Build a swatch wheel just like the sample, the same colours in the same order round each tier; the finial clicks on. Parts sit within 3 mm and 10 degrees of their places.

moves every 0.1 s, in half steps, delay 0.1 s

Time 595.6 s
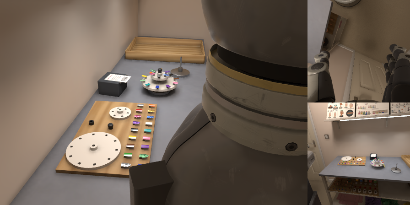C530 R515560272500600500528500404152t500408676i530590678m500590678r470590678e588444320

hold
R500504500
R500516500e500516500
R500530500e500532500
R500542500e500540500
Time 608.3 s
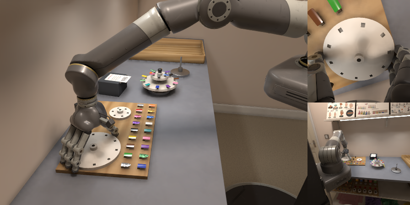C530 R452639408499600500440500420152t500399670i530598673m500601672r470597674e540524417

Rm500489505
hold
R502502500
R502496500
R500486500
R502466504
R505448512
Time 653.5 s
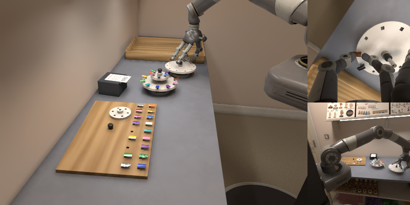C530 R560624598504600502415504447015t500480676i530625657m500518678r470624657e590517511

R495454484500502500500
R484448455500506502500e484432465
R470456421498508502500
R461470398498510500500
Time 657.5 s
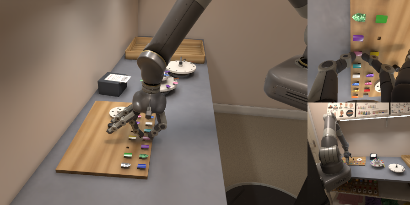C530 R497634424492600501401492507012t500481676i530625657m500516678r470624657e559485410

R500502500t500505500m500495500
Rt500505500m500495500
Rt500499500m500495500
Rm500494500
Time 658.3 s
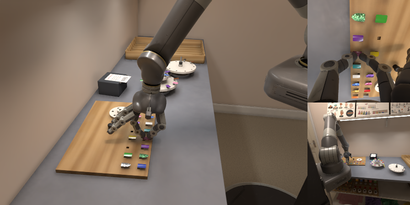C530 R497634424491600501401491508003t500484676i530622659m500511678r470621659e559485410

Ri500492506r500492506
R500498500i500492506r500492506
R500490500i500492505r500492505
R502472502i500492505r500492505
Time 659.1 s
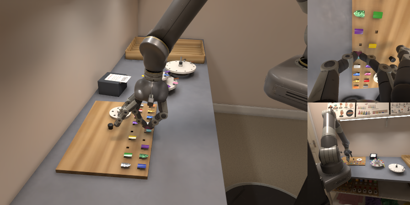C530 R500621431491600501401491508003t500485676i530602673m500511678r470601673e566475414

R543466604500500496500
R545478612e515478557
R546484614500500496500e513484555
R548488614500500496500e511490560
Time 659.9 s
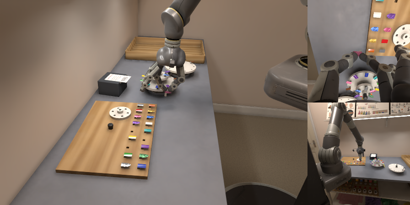C530 R520612480496600500400496507003t500485676i530600674m500511678r470600674e574468441

R546488616502502496500
R548488614
R545486612500500498500
R546486614500500498500
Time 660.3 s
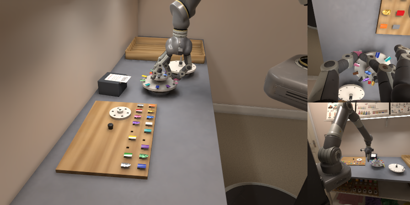C530 R531609506498600500400498507003t500485676i530600674m500511678r470600674e577469454

R548488614502500496500e505516552
R548488614502500496500e502520550
R545488612e507522556
R546488614500500498500e509526560
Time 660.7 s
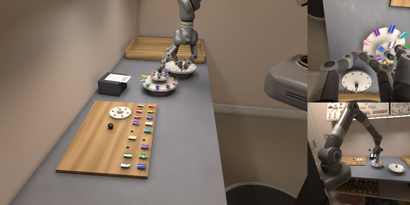C530 R541606532500600500400500508003t500485676i530600674m500511678r470600674e579473466

R546488614e509530562
R546492614502500498500
R548500614502500496500
R545514612
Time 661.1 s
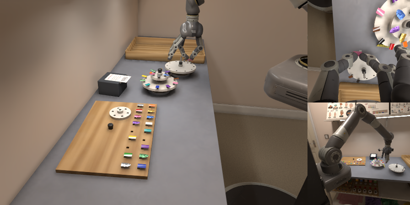C530 R550604554502600500400502507003t500485676i530600674m500511678r470600674e580478477

R543526608500502498500
R543538602
R539546592502500498500
R527540569
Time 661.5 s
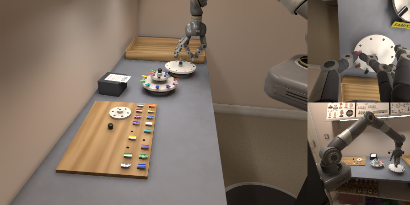C530 R561612580504600499400504508003t500485676i530600674m500511678r470600674e584497498

R516530545
R507516522
hold
hold
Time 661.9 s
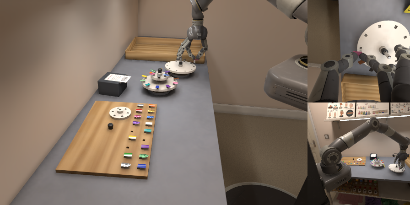C530 R563617587504600499400504508003t500485676i530600674m500511678r470600674e585503502

R500498498
hold
hold
R498514500500498500500
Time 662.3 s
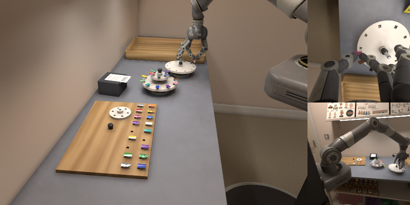C530 R564617586504600500400504508003t500485676i530600674m500511678r470600674e585502502

R498526498
R500526498
R502518500
R502512500
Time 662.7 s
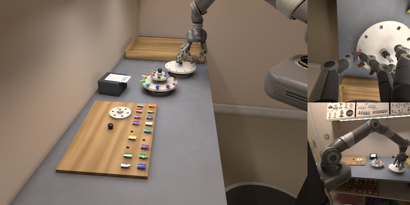C530 R563622586504600500400504507003t500485676i530600674m500511678r470600674e585505503

R500512500
R500512500
R500510500
R500506500
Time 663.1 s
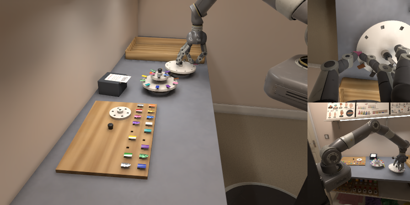C530 R563624586504600500400504507003t500485676i530600674m500511678r470600674e585506504

hold
hold
R500500508500488500500e498508502
R499500516500476500500
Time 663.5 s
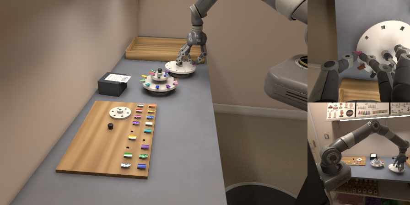C530 R563624587504600500400504503003t500485676i530600674m500511678r470600674e584507504

R497500526500464500500
R496498536500450500500
R490500539500444500500
R488500537500446500500
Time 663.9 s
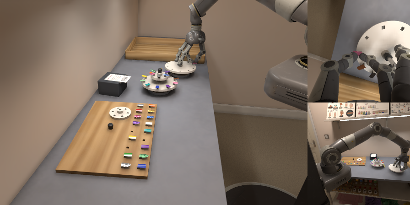C530 R562624594504600501405504468003t500485676i530600674m500511678r470600674e588513508

R487500529500458500500
R491500518500474500500t500506498i500500499
R496500508502488502500t500503499i500506496m500496498r500507497
Rt500498499i500516490m500502499r500517490
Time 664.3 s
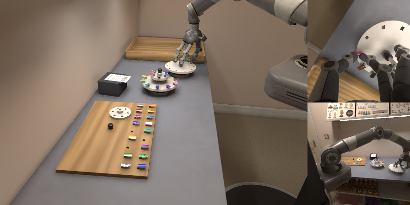C530 R560624598504600502415504448003t500485676i530600674m500511678r470600674e589518511

R500500500500500500500t500495500i500520487m500506500r500519487
Rt500494500i500518487m500507500r500515489
Ri500511491r500511491
Rm500502500
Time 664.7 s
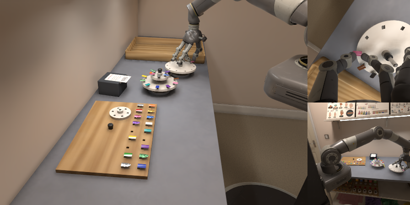C530 R560625598504600502415504447013t500481676i530621660m500517678r470620661e589518511

Rt500499500
hold
hold
R498476496
R495456486
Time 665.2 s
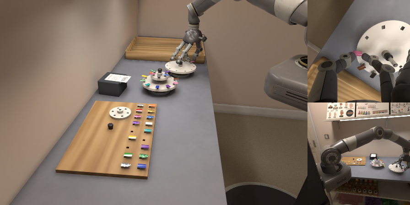C530 R560624598504600502415504448015t500480676i530625657m500518678r470625657e589517511

R484448455500504500500
R474454423500508502500
R463468398498510502500
R460484386498512500500e471424431
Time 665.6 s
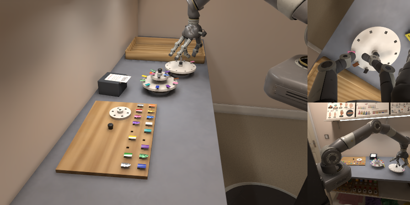C530 R556614586502600503413503451015t500480676i530625657m500518678r470625657e586498500

R460496382498512500500e469434429
R460498382498512502500e477442433
R460498382496512502500e481450435
R460500382496510502500
